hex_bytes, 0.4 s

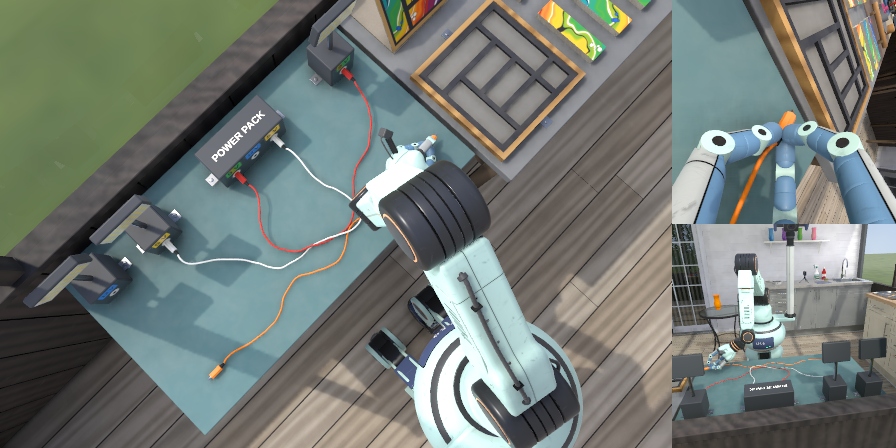R 206 1055 326, 52 58 63, 85 -41 -33, 3, tips 0 -11 146, 6 3 144, -8 6 146. Base. Camera 1914, 0 99 14, 100 0 0

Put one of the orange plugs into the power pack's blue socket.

88A59B4F1BAF7CE55BFFF8008197FD7E87FA7F68147F17F1800800800
